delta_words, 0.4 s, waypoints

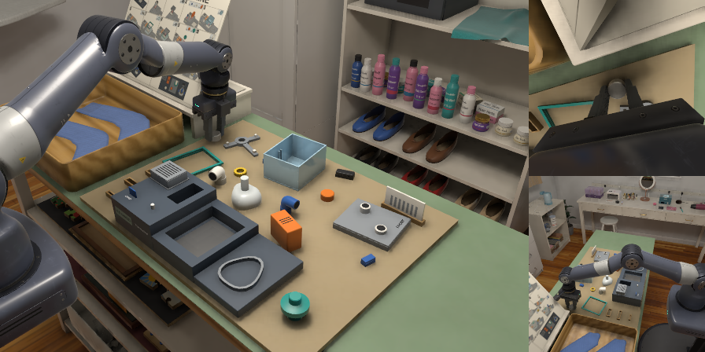R -144 683 1229, -8 99 8, 71 0 70, 31. Base. Camera 716, -1 56 83, 100 2 0

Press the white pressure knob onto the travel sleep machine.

R left 23 up 84 near 105 cw 12 tipright 1 close 31 B500500500
